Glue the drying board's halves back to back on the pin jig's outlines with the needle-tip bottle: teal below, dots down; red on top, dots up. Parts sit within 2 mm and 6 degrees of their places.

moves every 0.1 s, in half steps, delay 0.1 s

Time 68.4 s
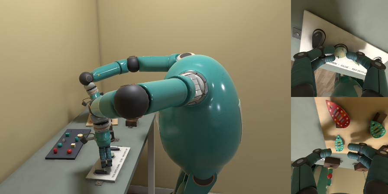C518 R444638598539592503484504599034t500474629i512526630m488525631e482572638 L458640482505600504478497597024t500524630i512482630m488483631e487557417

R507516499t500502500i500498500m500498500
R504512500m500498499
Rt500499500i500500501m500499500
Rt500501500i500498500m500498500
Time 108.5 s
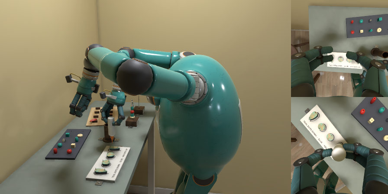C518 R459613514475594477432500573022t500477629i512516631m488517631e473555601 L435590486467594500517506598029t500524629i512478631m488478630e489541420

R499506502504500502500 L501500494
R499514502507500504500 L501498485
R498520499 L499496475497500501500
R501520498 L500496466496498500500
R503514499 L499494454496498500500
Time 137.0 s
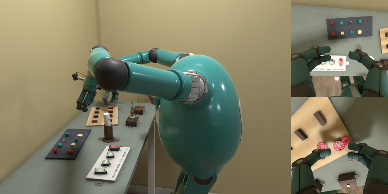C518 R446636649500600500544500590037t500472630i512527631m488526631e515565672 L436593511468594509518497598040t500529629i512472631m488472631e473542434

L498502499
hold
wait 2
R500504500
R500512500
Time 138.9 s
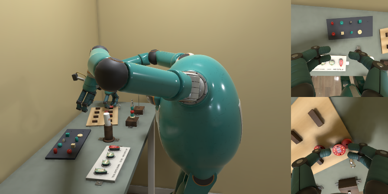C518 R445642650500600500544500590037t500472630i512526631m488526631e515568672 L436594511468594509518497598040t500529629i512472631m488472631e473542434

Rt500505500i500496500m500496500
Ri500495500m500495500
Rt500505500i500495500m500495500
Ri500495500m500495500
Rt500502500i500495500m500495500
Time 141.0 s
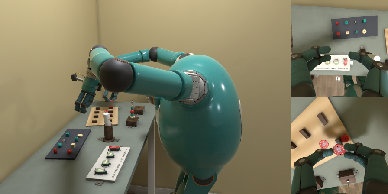C518 R446628649499600500544500590023t500478630i512518630m488518631e516561672 L436592502467594506518500598040t500529629i512472631m488472631e480542427

R506428454499500506500e504464500 L500492426491500500500e551492463
R508434428500500513500 L499490420491498500500e553492462
R512444407501500516500 L498488418491498500500e555496463
R512450394500500518500 L497488419491498500500e552496469
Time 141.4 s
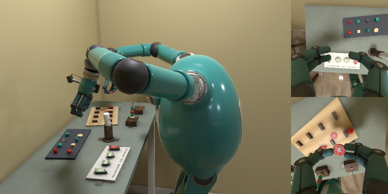C518 R447613637492600500544504590023t500478630i512518630m488518631e517554672 L435590485468595500517506598040t500529629i512472631m488472631e491540419

R513456387499500520500 L498492422491498500500
R513460387497500519500 L497492431493498501500
R513462387496500516500 L497492440493500501500
R512468385496500512500 L499494450494500499500
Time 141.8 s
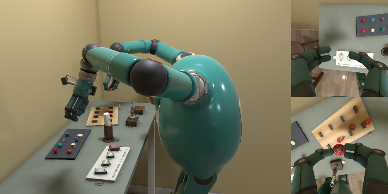C518 R449604612478597499543511590023t500478630i512518630m488518631e510551667 L435588469467594495516511598040t500529629i512472631m488472631e501540414

R513472383495498509500 L500496462496498500500
R512478382492498507500 L499496472
R512484382491498504500e437486438 L498496481497500501500
R512490382490498502500 L500498491
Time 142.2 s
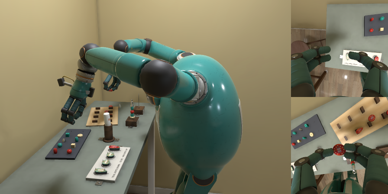C518 R452598587471596495541517589023t500478630i512518630m488518631e497548656 L435587461467594492516514598040t500529629i512472631m488472631e505540412

R513494380490498497500
R511498379491500495500
R511502379494500495500
R512510382495498493500
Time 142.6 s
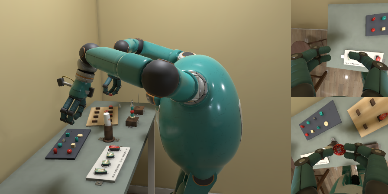C518 R454597560473596489541522588023t500478630i512518630m488518631e483547636 L435587461467594491516515598040t500529629i512472631m488472631e505540412

R512516382498498490500
R510520381502498488500
R510526381506498485500
R509530383508500484500
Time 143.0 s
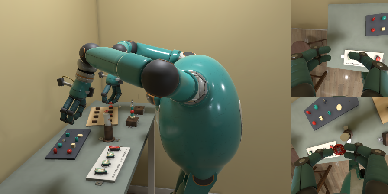C518 R456600534481598489542518589023t500478630i512518630m488518631e475549611 L435587461467594491516515598040t500529629i512472631m488472631e505540412

R511534384509500482500
R510540390509500482500
R510548399508500484500
R507556422506500489500
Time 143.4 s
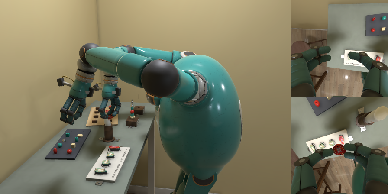C518 R459609510495600497543505590023t500478630i512518630m488518631e475553582 L435587461467594491516515598040t500529629i512472631m488472631e505540412

R504566445504500493500
R500568469
R499566484498500499500
R498560495
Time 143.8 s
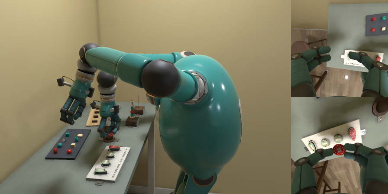C518 R460622499500600500543500590023t500478630i512518630m488518631e478561571 L435587461467594491516515598040t500529629i512472631m488472631e505540412

R500556500
R500544500
R500528500
R500514500
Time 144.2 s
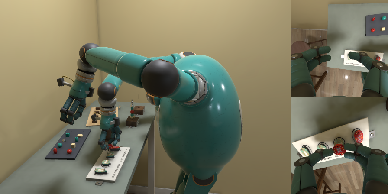C518 R460633499500600499543501590023t500478630i512518630m488518631e478567571 L435587461467594491516515598040t500529629i512472631m488472631e505540412

hold
hold
hold
R499502502
R500506500495498502500
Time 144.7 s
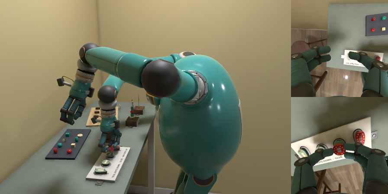C518 R460635499500600499544501590023t500478630i512518630m488518631e478567571 L435587461467594491516515598040t500529629i512472631m488472631e505540412

R500510500490498502500t500504497i500498500m500498500
R502512501488498501500
R501510503
R499506502497500501500
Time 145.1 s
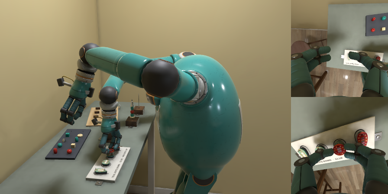C518 R460637499499600493542507590023t500478629i512518631m488519631e476569576 L435587461467594491516515598040t500529629i512472631m488472631e505540412

R501506498
R501508498
R500508500
R499510502
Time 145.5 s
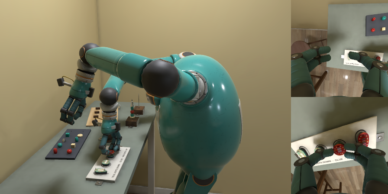C518 R460638499499600492542508590023t500478629i512518631m488519631e476570576 L435587461467594491516515598040t500529629i512472631m488472631e505540412

R500510500
R500510500
R500506500
R500500500
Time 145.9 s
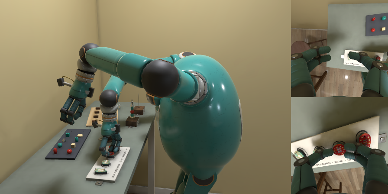C518 R460640499499600492542508590023t500478629i512518631m488518631e477571575 L435587461467594491516515598040t500529629i512472631m488472631e505540412

R500498500
hold
hold
hold
hold
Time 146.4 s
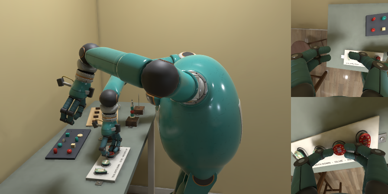C518 R460640499499600492542508590023t500478629i512518631m488518631e476571575 L435587461467594491516515598040t500529629i512472631m488472631e505540412

hold
R499498502
R499500502504500497500
R500502500507500495500
R500502500507500495500t500503499i500497498m500497498
R500502500
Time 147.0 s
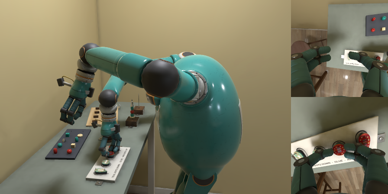C518 R460640499501600496543504590023t500478629i512518631m488518631e477571573 L435587461467594491516515598040t500529629i512472631m488472631e505540412

hold
hold
hold
R500500500502500501500
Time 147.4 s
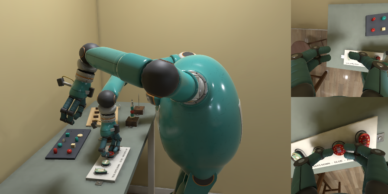C518 R460640499502600496543503590023t500477630i512517630m488518630e478571572 L435587461467594491516515598040t500529629i512472631m488472631e505540412

hold
R500500500500500500500
hold
hold
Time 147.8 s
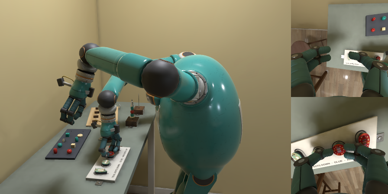C518 R460640499501600497543502590023t500477630i512517630m488517630e478571572 L435587461467594491516515598040t500529629i512472631m488472631e505540412

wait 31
Rt500504498i500499499
hold
hold
hold
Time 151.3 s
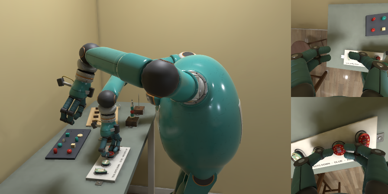C518 R460640499501600497543502590023t500478629i512517630m488518630e478571572 L435587461467594491516515598040t500529629i512472631m488472631e505540412

Ri500499500m500498500
Rt500501500m500499500
Rt500499500i500501500m500501500
Rt500498500i500502500m500502500
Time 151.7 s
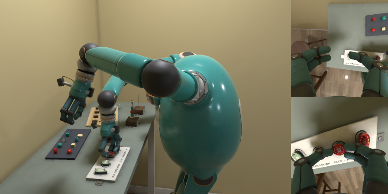C518 R460640499501600497543502590023t500477630i512518630m488518631e478571572 L435587461467594491516515598040t500529629i512472631m488472631e505540412

Rt500496500i500504500m500504500
Rt500495500i500507500m500507500
Rt500497500
Rt500499500
